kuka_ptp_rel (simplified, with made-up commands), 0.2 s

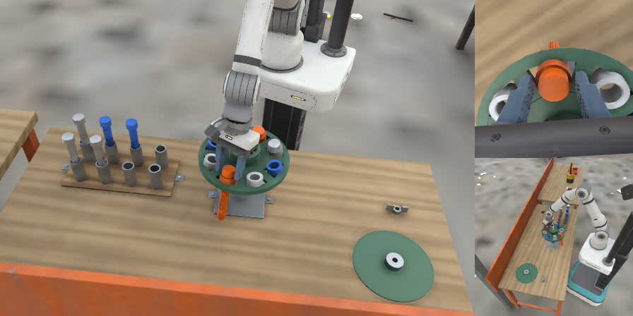R joints -8 29 113 -5 27 22, 587 65 200, 21 -1 -98, -16 -99 -2, 45. Torso joints 523. Base. Camera 1254 348 992, -65 -25 -72, -41 91 4

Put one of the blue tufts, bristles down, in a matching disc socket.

PTP_REL {A1 0.13, A2 -2.35, A3 0.46, A4 0.38, A5 1.86, A6 -0.54}
